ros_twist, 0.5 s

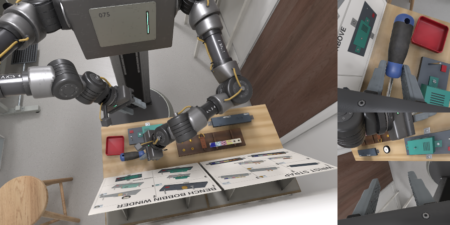R 382 -19 288, 4 60 -80, -5 -80 -60, 50. L 497 -33 95, 0 -49 -87, -100 1 -1, 26. Base. Camera 753 -26 1002, -41 15 -90, 24 97 5

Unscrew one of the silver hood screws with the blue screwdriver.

right_twist: {linear: {x: 0.000, y: 0.000, z: 0.000}, angular: {x: 0.00, y: 0.00, z: 0.00}}
right_gripper: {position: 0.050}
left_twist: {linear: {x: -0.108, y: 0.157, z: 0.058}, angular: {x: -0.64, y: 0.03, z: -0.05}}
left_gripper: {position: 0.000}
cmd_vel: {linear: {x: 0.000, y: 0.000}, angular: {z: 0.000}}
